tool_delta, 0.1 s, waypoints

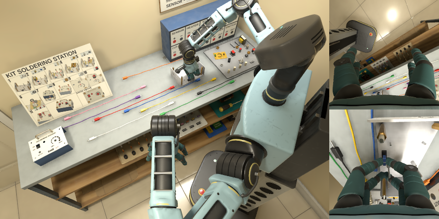R 110 926 825, 18 98 12, -51 -1 86, 0, tips 18 -7 130, 19 8 130, -19 5 130, -19 -5 130. L -31 747 283, -1 100 0, -99 -1 14, 112, tips 19 66 131, 19 -66 131, -19 -66 131, -19 66 131. Base. Camera 963, -4 84 54, 100 5 0

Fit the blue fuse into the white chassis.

R501499504500500500501t500530479i500455455m500459459r500541459 L500500500 B500499500
